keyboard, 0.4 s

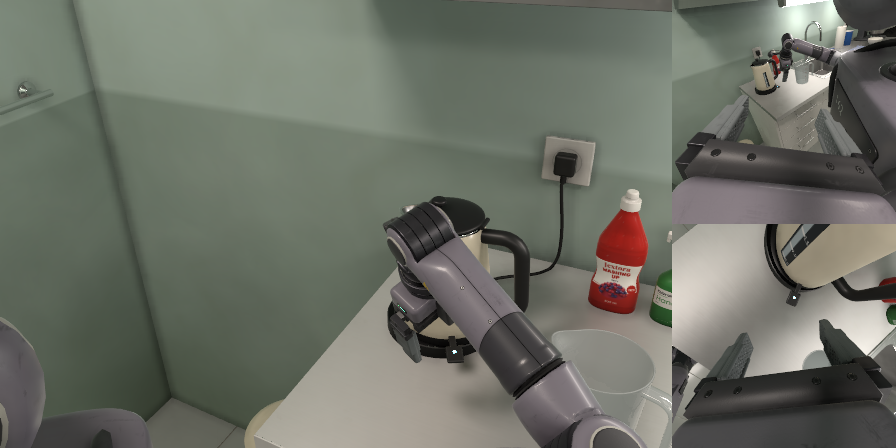R 111 569 694, 18 92 35, 80 -34 49, 94. L -456 366 429, 90 18 39, 32 32 -89, 94. Camera 714, -3 50 87, 100 6 0

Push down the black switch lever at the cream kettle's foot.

esc
